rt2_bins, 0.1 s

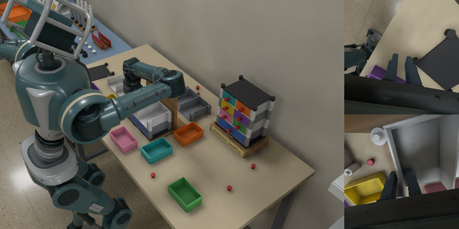R 366 28 79, 0 -1 -100, -2 -100 1, 20. L 233 428 61, -1 0 -100, 93 37 -1, 16. Base. Camera -245 -1034 1088, 46 59 -66, 80 -60 2

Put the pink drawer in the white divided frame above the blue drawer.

0 128 128 132 128 128 128 208 128 128 128 128 128 128 217 128 128 128
